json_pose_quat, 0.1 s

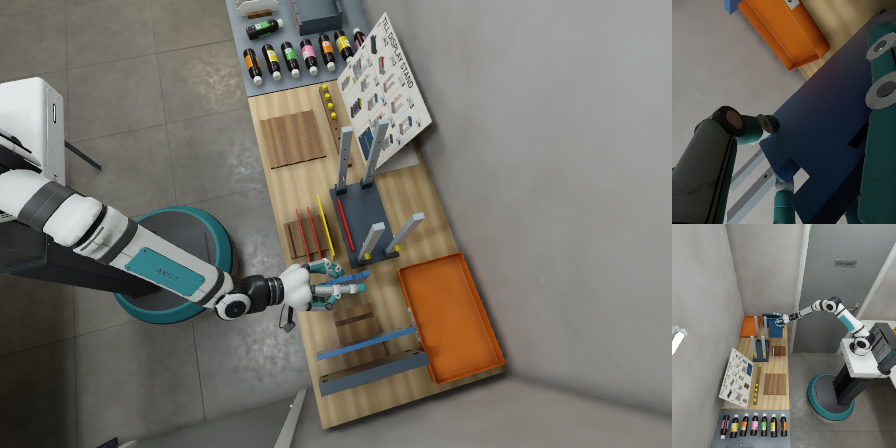R 733 -428 244, 89 -4 -45, 7 100 4, 25, tips 0 -20 146, 98 -32 141, 12 16 146, -11 17 146, -98 -32 140. Base. Camera 676 -525 1026, 11 29 -95, 96 -26 3
{"arm": {"position": [0.733, -0.428, 0.244], "rotation": [0.524, 0.038, 0.851, -0.002], "gripper": 0.025, "thumb": [0.000, -0.020, 0.146], "index": [0.098, -0.032, 0.141], "middle": [0.012, 0.016, 0.146], "ring": [-0.011, 0.017, 0.146], "little": [-0.098, -0.032, 0.140]}, "base": [0.000, 0.000, 0.000]}

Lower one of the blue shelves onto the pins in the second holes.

{"arm": {"thumb": [0.000, -0.020, 0.147], "index": [0.111, -0.036, 0.131], "middle": [0.012, 0.016, 0.147], "ring": [-0.012, 0.017, 0.147], "little": [-0.108, -0.035, 0.133]}}
